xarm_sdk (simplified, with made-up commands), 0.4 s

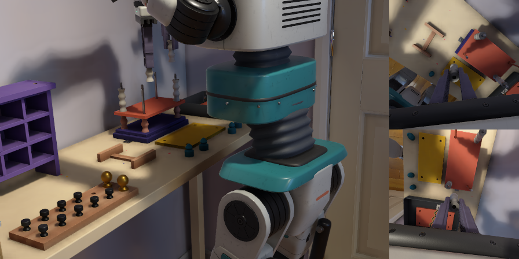R 550 -210 270, -1 1 -100, 99 17 -1, 22. L 443 -2 252, -1 0 -100, 81 -59 -1, 22. Base. Camera -673 1049 510, 64 -71 -29, -75 -66 -4
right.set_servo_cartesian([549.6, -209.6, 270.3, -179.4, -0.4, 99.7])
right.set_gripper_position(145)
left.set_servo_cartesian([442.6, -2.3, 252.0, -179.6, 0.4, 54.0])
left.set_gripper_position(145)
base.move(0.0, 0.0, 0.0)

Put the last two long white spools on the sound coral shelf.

right.set_servo_cartesian([600.7, -180.4, 260.5, -180.0, 0.0, 99.7])
right.set_gripper_position(4)
left.set_servo_cartesian([487.7, -12.2, 258.3, -180.1, 0.0, 54.0])
left.set_gripper_position(0)
base.move(0.1, 0.0, 0.0)
